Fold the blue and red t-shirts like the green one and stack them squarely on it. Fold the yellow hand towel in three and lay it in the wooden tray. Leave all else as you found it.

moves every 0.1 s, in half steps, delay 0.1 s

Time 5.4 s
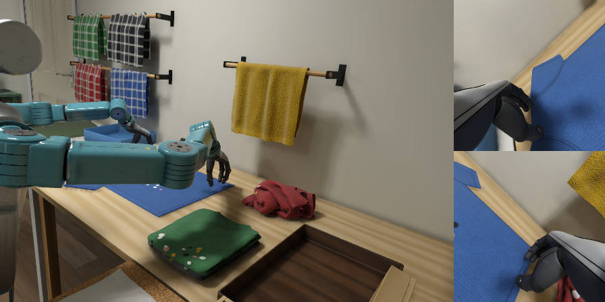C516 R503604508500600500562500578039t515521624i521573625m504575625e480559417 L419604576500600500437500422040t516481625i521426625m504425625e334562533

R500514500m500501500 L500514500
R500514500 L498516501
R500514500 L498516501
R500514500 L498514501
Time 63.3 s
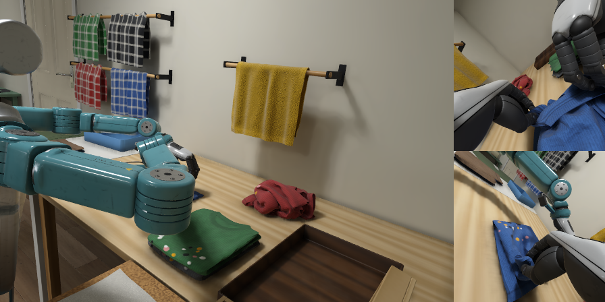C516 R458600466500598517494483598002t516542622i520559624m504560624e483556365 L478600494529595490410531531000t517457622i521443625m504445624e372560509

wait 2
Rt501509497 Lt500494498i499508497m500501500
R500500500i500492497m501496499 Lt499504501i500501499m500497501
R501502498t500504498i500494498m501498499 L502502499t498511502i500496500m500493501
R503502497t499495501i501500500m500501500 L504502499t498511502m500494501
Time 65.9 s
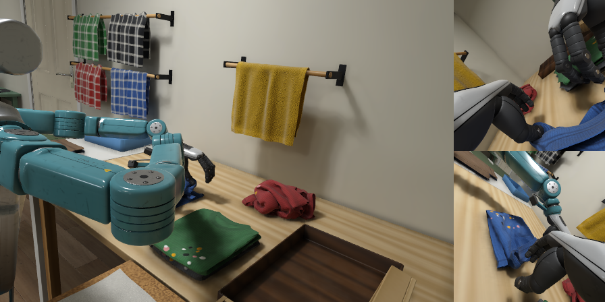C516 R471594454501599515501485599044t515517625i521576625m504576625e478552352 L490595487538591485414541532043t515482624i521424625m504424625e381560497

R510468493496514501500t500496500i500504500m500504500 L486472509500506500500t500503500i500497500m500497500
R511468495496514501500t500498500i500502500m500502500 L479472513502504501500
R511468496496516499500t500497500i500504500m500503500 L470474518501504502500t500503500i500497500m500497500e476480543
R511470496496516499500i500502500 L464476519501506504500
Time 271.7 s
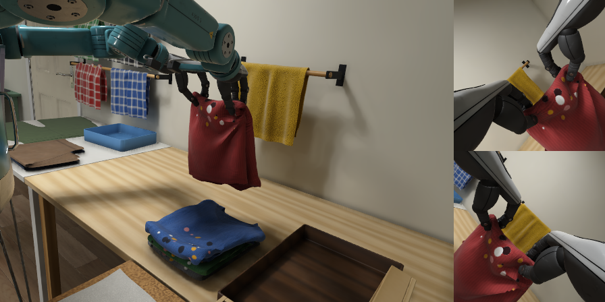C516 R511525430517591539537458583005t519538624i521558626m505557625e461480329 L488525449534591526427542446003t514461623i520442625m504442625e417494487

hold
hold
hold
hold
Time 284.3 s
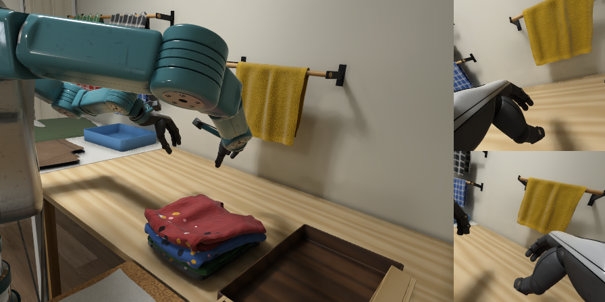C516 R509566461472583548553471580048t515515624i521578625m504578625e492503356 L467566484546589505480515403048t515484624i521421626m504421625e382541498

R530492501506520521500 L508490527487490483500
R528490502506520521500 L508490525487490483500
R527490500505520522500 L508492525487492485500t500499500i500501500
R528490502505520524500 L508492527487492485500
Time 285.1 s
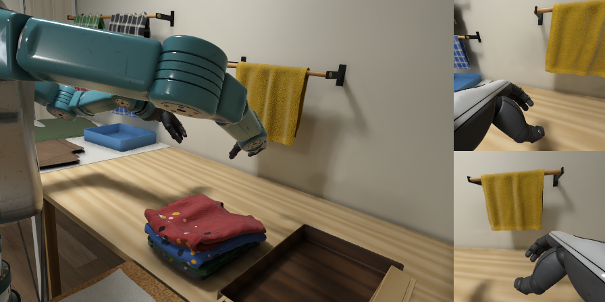C516 R520562462464568564580488559047t515516624i521578625m504578625e492506356 L471562495566575496495499400045t515483624i521423626m504422625e375544502

R528490502505518522500 L508492525487490485500
R528490502506518521500 L508490527487492483500
R527492500506520521500 L508490525487492483500i500501500
R526492503505520522500e502500508 L508492525487492485500
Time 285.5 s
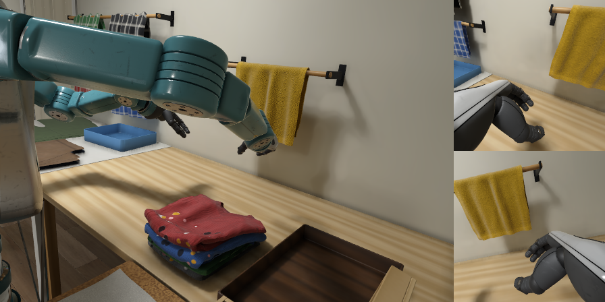C516 R526560463462559571588500547045t515517624i521577625m504577625e492506357 L473560500574567493500489401045t515483624i521423626m504423625e373545503

R526490503505518522500 L508492525489492485500
R527492500505518522500 L508492525487492485500
R527490500506518519500 L508492525487492485500t500499500i500501500e493500504
R526490503506518519500t500505500i500497500m500498500 L508492525487492485500m500501500
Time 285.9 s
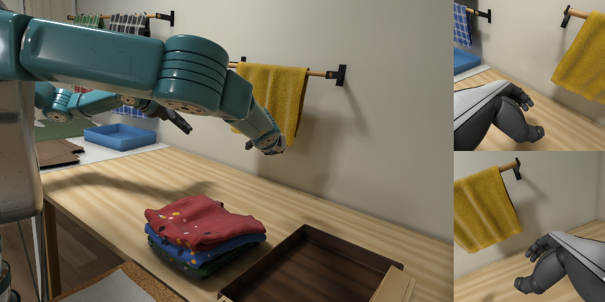C516 R532557463464551578593513534045t515517624i521577625m504577625e492506359 L475557505582557492504480402044t515483624i521424626m504423625e371547504

R526490503504518520500t501500500i500500501m500499500 L510490524489492485500
R528490502504518520500t500501500i500499500 L510490524489492485500
R528490502506518519500t500499500 L508490525489492485500
R526492503506518519500e501500510 L508492525487492485500
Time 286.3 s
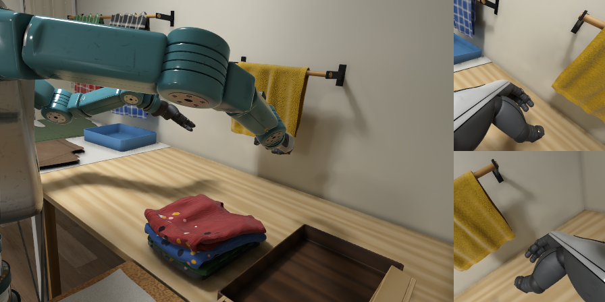C516 R538555464468543585594526523043t515518624i521576626m504575625e493503361 L477555510588547492507471405043t515482624i521425626m504424625e370548504

R526492503504516520500e502500512 L510492524487492485500
R526492503503516518500e502496514 L510492524489492485500
R526490503505514515500 L507492523490492486500
R515494502503510510500 L505494515
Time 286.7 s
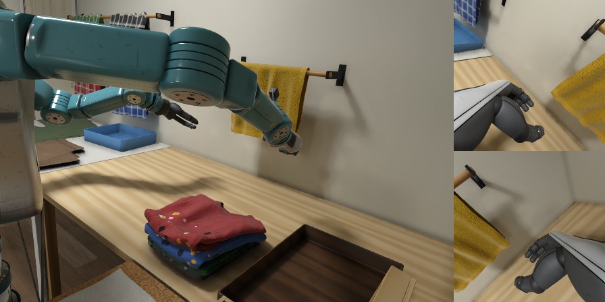C516 R544553465473536589592538513042t515518624i521575625m504575625e493503364 L479553516593536494509461408043t515482624i521425626m504424625e369549503

hold
hold
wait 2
R500498500 L500498500
Re501498498 Le502502506
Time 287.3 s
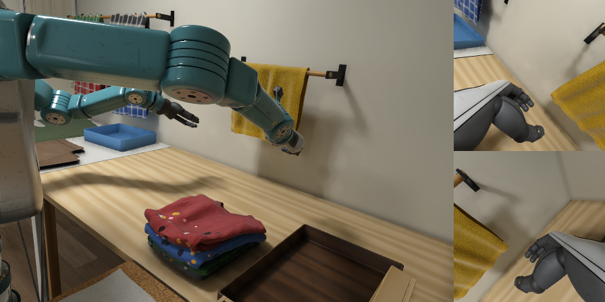C516 R545552465475534591591540510042t515518624i521575625m504575625e493502365 L480552517594535494509460409043t515482624i521425626m504424625e369549503

Re503500497 Le504508507
R500500500e503500497 L500500500e506514506
Re503500495 Le507516508
Re505502494 Le509520510
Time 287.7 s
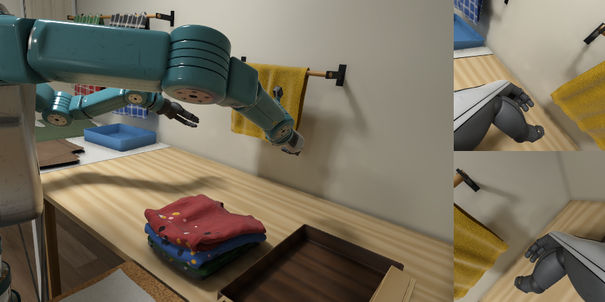C516 R545552465475534591591540510042t515518624i521575625m504575625e493502365 L480552517594535495510460409043t515482624i521425626m504424625e370550504

R500498500e505502494 L500498500e512524511
Re505502494 Le514526512
Re505504494 Le515528514
Re502506493 L500496500499500498500e517530514
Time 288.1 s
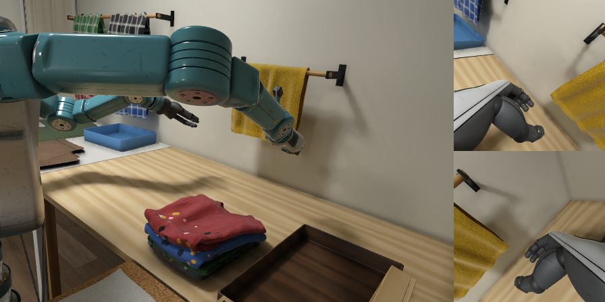C516 R545552465475534591591540510042t515518624i521575625m504575625e494503364 L480552517594535495510460409043t515482624i521425626m504424625e372555507

R500498500e502506493 Le519530513
Re503506495 Le521528514
Re500508494 Le521528514
Re500510494 Le523528514
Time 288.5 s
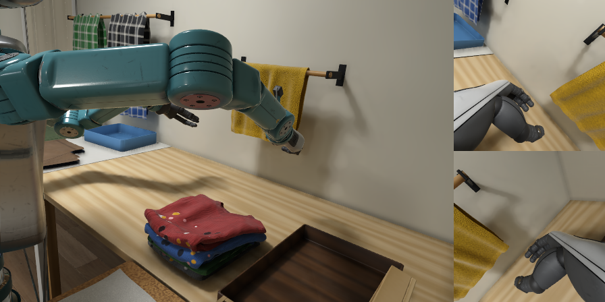C516 R545552465475534591591540510042t515518624i521575625m504575625e495504363 L480552517594534495509459409043t515482624i521425626m504424625e376562510

Re500512494 Le525528513
Re500514494 L500500500e525528513
Re500514494 Le525526513
Re498516494 Le525526513
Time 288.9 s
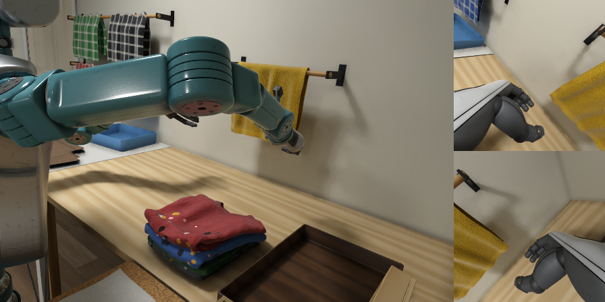C516 R545552465475534591591540510042t515518624i521575625m504575625e495506361 L480552517594534495509459409043t515482624i521425626m504424625e381568513

R499500498e500522492 L500500500e527526513
Re501526491 Le527524513
R500500500e502526493 Le522518510
R499500502e503522495 L500500500e519514507
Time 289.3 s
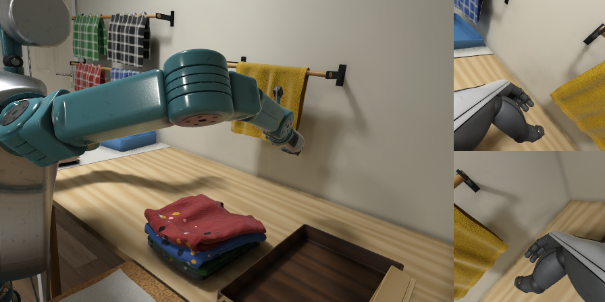C516 R545552465475534591591540510042t515518624i521575625m504575625e495511360 L480552517594534494509459409043t515482624i521425626m504424625e386573515

Re503518495 L500502500e514512506
Re501516498 Le512510505
R500502500
hold
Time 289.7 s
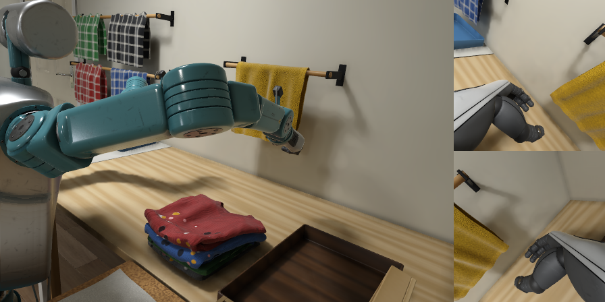C516 R545552465475534591591540510042t515518624i521575625m504575625e495515359 L480552517594534495509459409043t515482624i521425626m504424625e389576517

hold
hold
hold
hold
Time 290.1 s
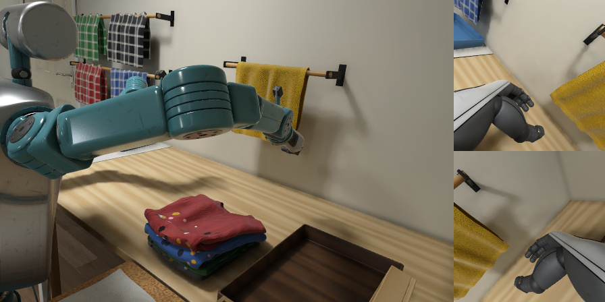C516 R545552465475534591591540510042t515518624i521575625m504575625e495515359 L480552517594534494509459409043t515482624i521425626m504424625e390576517

hold
R527508527503498497500e519530528 L524508530505500496500
R552516555508498493500e533556553 L548516561508500493500
R562524567510500493500e534560565 L556522573510500493500
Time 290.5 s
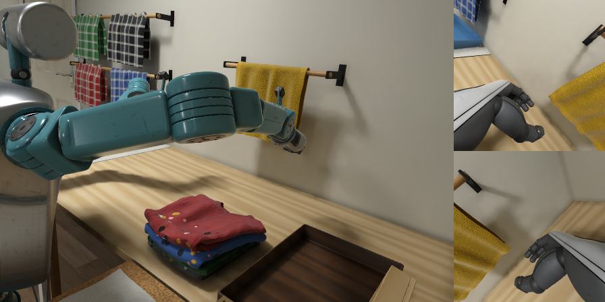C516 R548553468474533591592539512042t515518624i521575625m504575625e496517361 L483553521594532495509461408043t515482624i521425626m504424625e389576517

R557516562512502492500 L552516568512500490500
R550510556512502492500 L546512561512500490500
R547512552510500493500 L545512557510500493500e502488501
R542514548508500493500 L540512548508500493500e504486501
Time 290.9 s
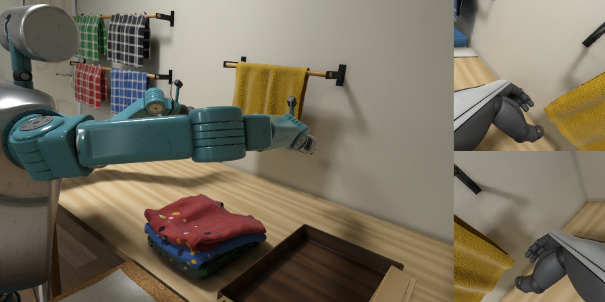C516 R560556481476527593593533515042t515518624i521575625m504575625e502529375 L494556535596527497506468405043t515482624i521425626m504424625e389576519

R536512541506502494500 L534510542506500494500
R527510534505502494500 L527510534505500496500
R521510527 L521508527503498497500
R513508521504500499500 L520506517
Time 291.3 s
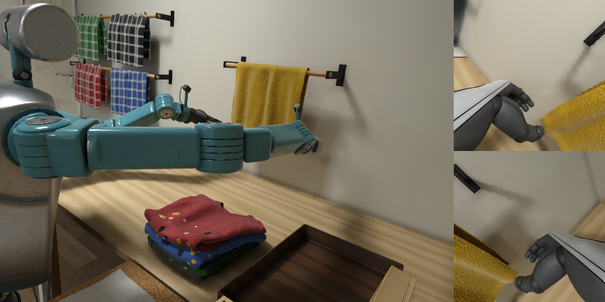C516 R567558490477524594595528516042t515518624i521575625m504575625e503538388 L501558543597524498505472404043t515482624i521425626m504424625e391573518

R505506522 L519504509501500498500
R495504525 L525504501
R488502529501502498500 L530506495502500499500
R480502531 L534504488
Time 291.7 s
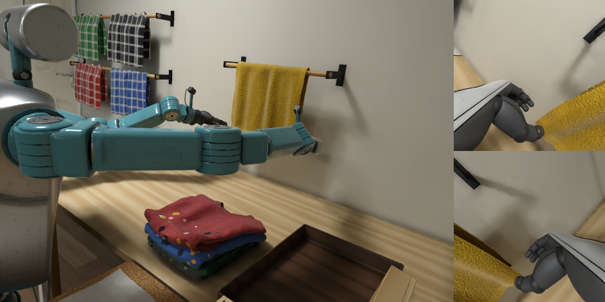C516 R567559495477523595595528516042t515518624i521575625m504575625e503541394 L506559545597523499505473404043t515482624i521425626m504424625e394572516

R474502533 L536502483
R470502532 L539502478e529478479
R468504531 L536504474e526476482
R479502519 L523500485e515484489
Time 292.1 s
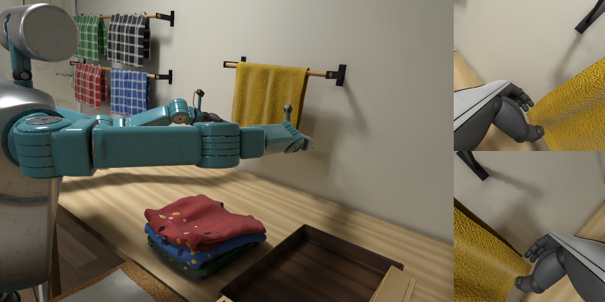C516 R562560502478523595595527516042t515518624i521575625m504575625e502539397 L514560541597523499505474404043t515482624i521425626m504424625e400568512

Le505494496
L500500500
hold
hold
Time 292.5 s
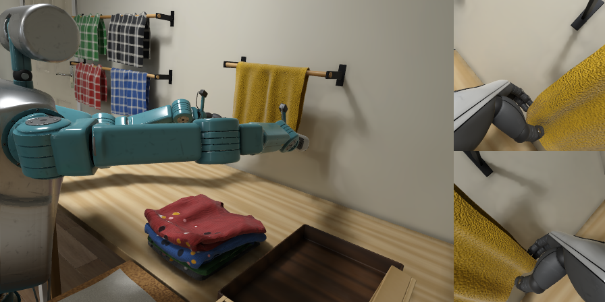C516 R560560503478523595595527516042t515518624i521575625m504575625e502538397 L516560540597523499505474404043t515482624i521425626m504424625e402566510

hold
hold
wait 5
L501500504t500502500i500498500m500498500
L500502506i500497500m500497500e496492507
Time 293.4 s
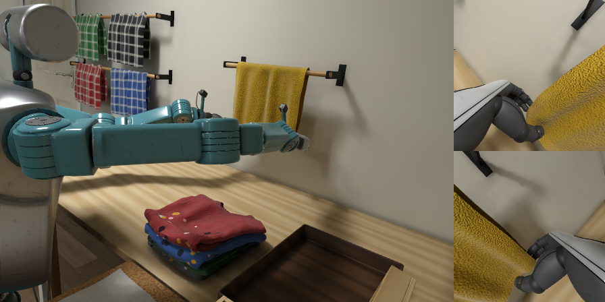C516 R560560503478523595595527516042t515518624i521575625m504575625e502538397 L515560540597523499505474404043t515482624i521425626m504424625e402566510

L500502506501500498500t500506500i500494500m500494500e495488512
L500502506t500502500i500498500m500498500e495490510
L502500506500500500500t500505500i500495500m500495500
Lt500502500i500498500m500499500
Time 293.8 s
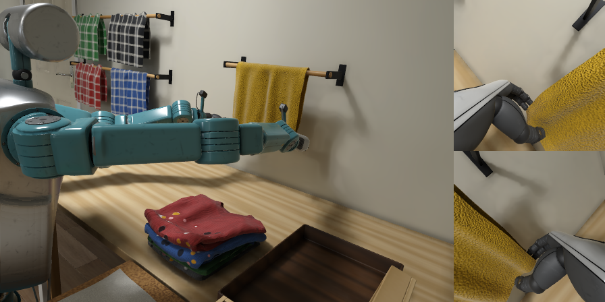C516 R560560503478523595595527516042t515518624i521575625m504575625e502538397 L516560541598522499505474404051t515486624i521420626m504419625e401564512

L503500503t500504500i500496500m500496500
hold
L504500501
L506500500e504490501
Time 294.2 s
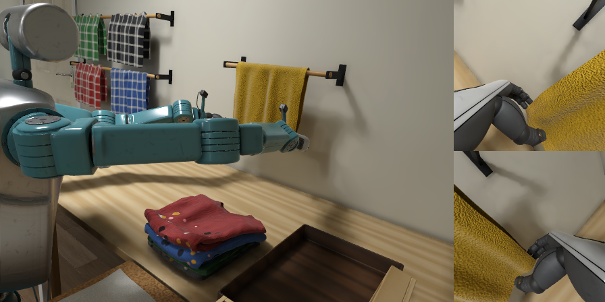C516 R560560503478523595595527516042t515518624i521575625m504575625e502538397 L516560542597522499505474404058t515489624i521417626m504416625e401563512

L510500497e504484501
L510500497e506484498
L507500496
hold
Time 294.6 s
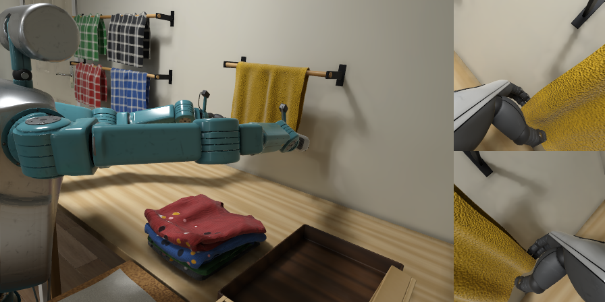C516 R560560503478523595595527516042t515518624i521575625m504575625e502538397 L518560541597522499505474404059t515490624i521416626m504416625e403561512

hold
hold
hold
hold
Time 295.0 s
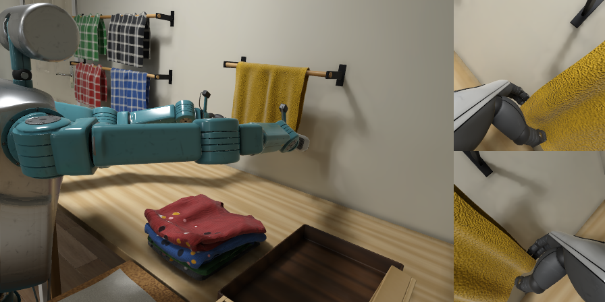C516 R560560503478523595595527516042t515518624i521575625m504575625e502538397 L518560541597522499505474404059t515490624i521416626m504416625e403561511

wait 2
Rt500502500i500499500m500498500 Lt500498500i500501500m500502500
Rt500503500i500498500m500499500 Lt500497500m500501500
Rt500501500i500499500m500499500 Lt501491500i500505500m500503500
Rt500504500i500498500m500499500 Lt500498500i500502500
Rt500509498i500494499m500496499 Lt500495500i500504500m500503500
Rt500503500i500497500m500497500 Lt499500500i500501500m500501500
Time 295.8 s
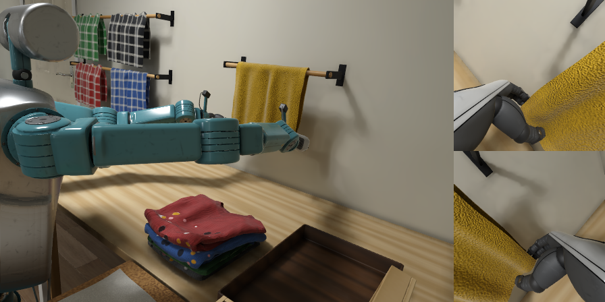C516 R560560503478523595595527516039t515520624i521574625m504574625e502538397 L518560541597522499505474404051t515484625i521419626m504418625e403561512

Rt500504500i500497500m500498500 Lt500499500m500501500
Rt500497501i500501501 Lt500492499i500506499m500503499
Rt500502500i500498500m500499500 Lt500498500i500504500m500504500
Rt500499500i500499500 Lt500498500i500504500m500505500
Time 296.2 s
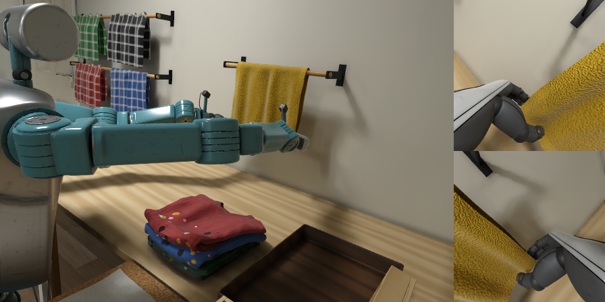C516 R560560503478523595595527516031t515525624i521570625m504571625e502538397 L518560541597522499505474404044t515481624i521423625m504421625e403561512

Rt500503500i500498500 Li500500501m500499500
Rt500508498i500495499m500497499 Lt500495500i500503500m500501500
Rt500502500i500498500m500497500 Lt500498500m500504500
Rt500501500m500499500 Lt500497500i500504500m500505500
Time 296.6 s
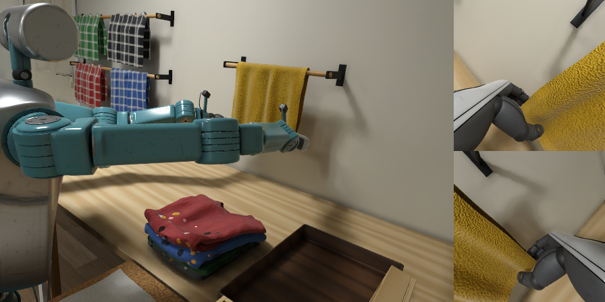C516 R560560503478523595595527516024t516529623i521566625m504569625e502538397 L518560541597522499505474404039t515479624i521426626m504423625e403561512

Rt500497501 Lm500505500
Rt500499500i500499500m499500500 Lt500497500i500502500m501500500
Rt500506499i500495499m500497500 Lt500499500i500502500m500501500
Rt500502500i500497500 Lm500502500
Rm500496500 Lt500495499i500505499
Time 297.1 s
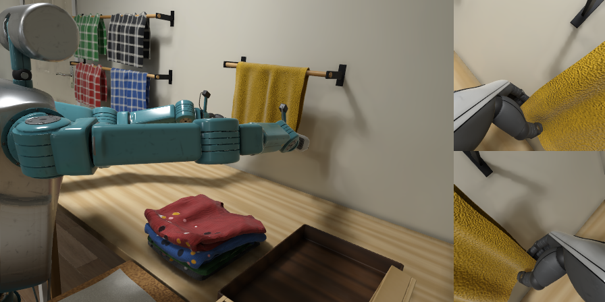C516 R560560503478523595595527516023t515529624i521565625m504568625e502538397 L518560541597522499505474404033t515476624i521429626m504427625e403561512

Rt500503500i500498500m500499500 Lt500499500i500502500m500501500
Rt500498500i500500501
Rt500502500i500498500m500499500 Lt500494499i500504499m500502499
Rt500507498i500495498m500497499 Lt501489498i500508498m500504499
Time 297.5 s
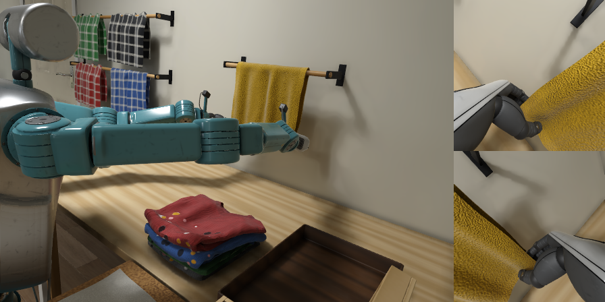C516 R560560503478523595595527516018t515531624i521563626m504565625e502538397 L518560541597522499505474404029t515475624i521432626m504429625e403561512

Rt500502501i500498500m500497501 Lt500500501i500501500m500501500
Rt500502500i500497500m500499500 Lt500501501i500500501m500503501
Rt501507498i500494499m500498499 Lm500503501
Rt501513496i499489497m500495498 Lm500504500
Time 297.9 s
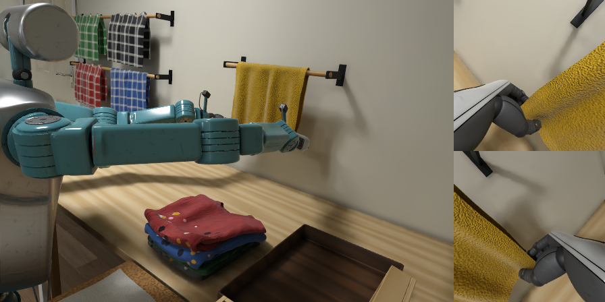C516 R560560503478523595595527516012t515534624i521559625m504563625e502538397 L518560541597522499505474404022t515471624i521435625m504432625e403561512

Rt501508497i500494498m500497499 Lt500493498i500504499m500501499
Rt500504499 Lt501487497i500508498m500502499
Rt501509497i500493498m500498500 Lt501482494i499511496m500504498
Rt501510496i499492497 Lt501486495i499509497
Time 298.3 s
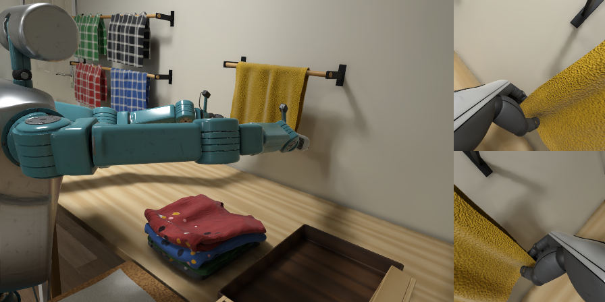C516 R560560503478523595595527516003t516539622i521555624m504559624e502538397 L518560541597522499505474404009t516463623i521441624m504435624e403561512

Rt501512496i499491497m500497499 Lt501491497i500506498m500504499
Ri499491497m500497499 Lm500502500
Lt501492497
Rt501513496i499490497m500498500 Lt500491497i499507498m500501500
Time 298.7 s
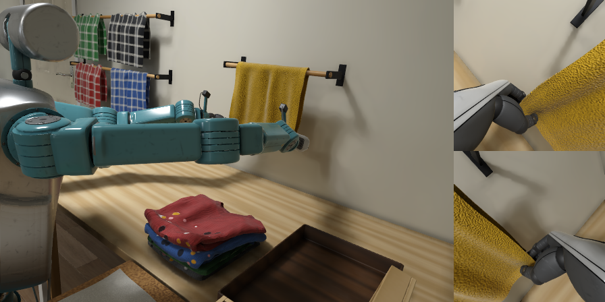C516 R560560503478523595595527516001t516540623i521555624m504556623e502538397 L518560541597522499505474404002t517458622i521443624m504440623e403561512

Rt501513495i499490496 Li499508498m500502500
Ri500489496m500499500
Rt501514495m500498500 Lt501490496i500509497
Lt501489496m500502500
